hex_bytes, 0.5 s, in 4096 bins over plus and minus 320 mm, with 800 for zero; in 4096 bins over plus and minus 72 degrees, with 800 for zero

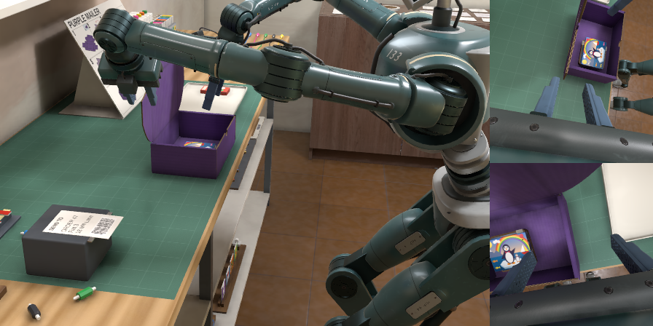R -69 500 1522, -27 96 3, 16 1 99, 110. L -199 409 1229, 10 79 60, 99 -2 -15, 35. Base. Camera 615, 1 41 91, 100 -3 0

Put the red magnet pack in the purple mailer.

863BB78257F580181965C800800800800800800AE2800800800
